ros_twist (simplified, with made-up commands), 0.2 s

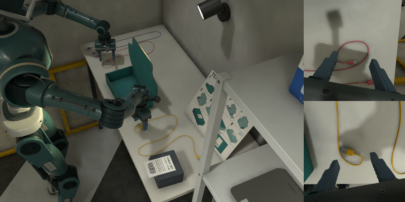R 461 -228 867, 0 0 -100, 22 -98 0, 61. L 464 283 867, 0 1 -100, -94 34 0, 63. Base. Camera 124 -1141 2072, 27 62 -73, 92 -40 0

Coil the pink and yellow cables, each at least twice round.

right_twist: {linear: {x: 0.000, y: -0.003, z: 0.002}, angular: {x: 0.00, y: -0.01, z: -2.11}}
right_gripper: {position: 0.061}
left_twist: {linear: {x: -0.003, y: 0.002, z: 0.001}, angular: {x: 0.04, y: 0.03, z: -2.11}}
left_gripper: {position: 0.063}
cmd_vel: {linear: {x: 0.000, y: 0.000}, angular: {z: 0.00}}
